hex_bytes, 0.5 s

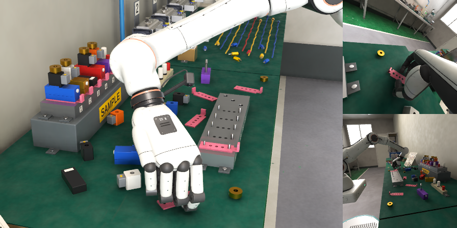R 20 519 725, 2 100 -2, 46 -2 -89, 14, tips 24 41 155, 25 92 156, 9 62 105, -14 57 94, -30 56 84. Base. Camera 517, 1 41 91, 100 -2 0

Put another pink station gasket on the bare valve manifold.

800800800800800800F357FF81E8008087AF801800800800800800800800800800800800800
